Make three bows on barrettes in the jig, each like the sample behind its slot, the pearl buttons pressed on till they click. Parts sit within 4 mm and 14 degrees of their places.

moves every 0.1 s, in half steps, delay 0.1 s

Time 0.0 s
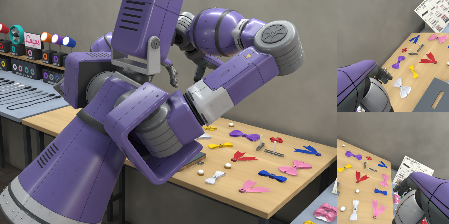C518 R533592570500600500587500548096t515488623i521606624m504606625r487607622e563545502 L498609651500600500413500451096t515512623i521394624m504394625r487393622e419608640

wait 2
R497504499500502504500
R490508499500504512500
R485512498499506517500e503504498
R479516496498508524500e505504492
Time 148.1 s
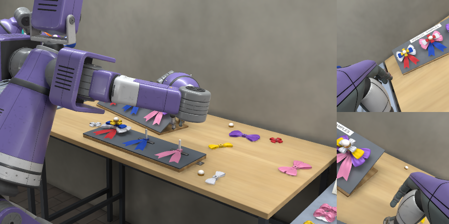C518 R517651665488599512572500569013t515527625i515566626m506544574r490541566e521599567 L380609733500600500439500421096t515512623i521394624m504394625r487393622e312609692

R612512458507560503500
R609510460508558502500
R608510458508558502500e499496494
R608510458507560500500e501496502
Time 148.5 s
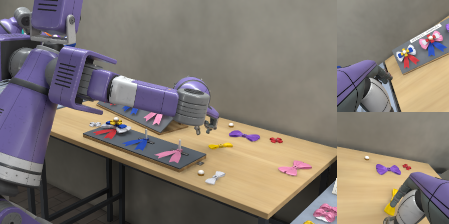C518 R541653656492597521595500531013t515527625i515566626m506544574r490541566e520599562 L380609733500600500439500421096t515512623i521394624m504394625r487393622e312609692

R609510460506560499500
R606512462508558498500
R607512461508558498500
R607512461508558498500
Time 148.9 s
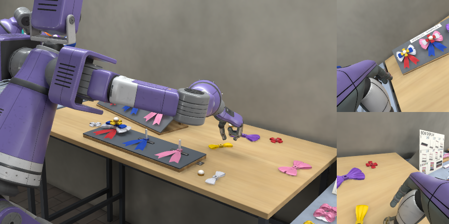C518 R565655647503596528599500488013t515527625i515566626m506544574r490541566e520599564 L380609733500600500439500421096t515512623i521394624m504394625r487393622e312608692

R609512460507560496500
R604512463506558494500e507510554
R593510468506552494500
R582506474504546495500
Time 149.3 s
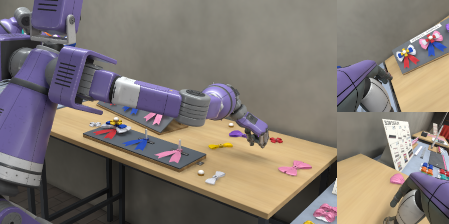C518 R591658638519594529582500443013t515527625i515566626m506544574r490541566e522603576 L380609733500600500438500421096t515512623i521394624m504394625r487393622e312609693

R557506482502532496500
R533504489501518497500
R516502495501508497500
hold
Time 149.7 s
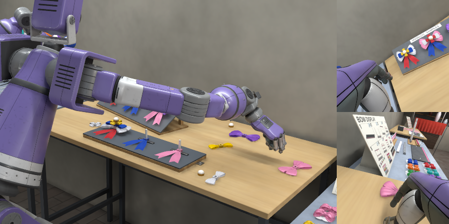C518 R603659633527593525568500427013t515527625i515566626m506544574r490541566e522604584 L380609733500600500439500421096t515512623i521394624m504394625r487393622e312608693

hold
R499500503500500500500
hold
hold
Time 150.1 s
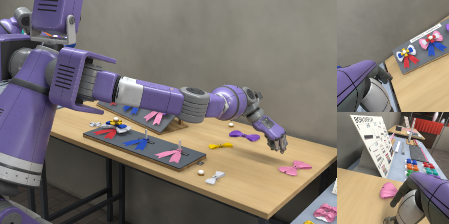C518 R603659634527593526568500427013t515527625i515566626m506544574r490541566e522604585 L380609733500600500439500421096t515512623i521394624m504394625r487393622e312608693

hold
B498495500
B494488500
B490480500
B487473499
